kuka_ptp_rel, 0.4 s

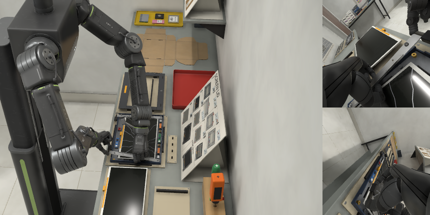R joints 32 43 -111 112 -35 -36 34, 242 -53 55, 49 3 -87, -1 100 2, 23, tips 13 14 104, 13 62 105, 5 38 53, -8 35 47, -18 35 43. L joints 51 11 -112 70 80 -19 -32, 364 -68 15, 0 0 -100, -1 100 0, 5, tips 15 -26 90, 15 -50 91, 5 -37 62, -8 -34 55, -18 -33 50. Torso joints 925. Base. Camera 510 -1317 1340, -3 77 -64, 100 5 2

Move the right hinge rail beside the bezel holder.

R: PTP_REL {A1 0.66, A2 0.48, A3 -0.30, A4 1.52, A5 1.05, A6 -0.72, A7 -0.92}
R: GRIP(7.9)
L: PTP_REL {A1 2.15, A2 1.93, A3 0.35, A4 5.26, A5 -5.71, A6 -1.71, A7 7.07}
L: GRIP(0.0)
L: SET_thumb({thumb_x -0.4, thumb_y 0.0, thumb_z 2.2})
L: SET_index({index_x -1.4, index_y -4.9, index_z 2.5})
L: SET_middle({middle_x 0.1, middle_y 0.0, middle_z 0.5})
L: SET_ring({ring_x 0.0, ring_y 0.0, ring_z 2.0})
L: SET_little({little_x 0.0, little_y 0.0, little_z 0.4})
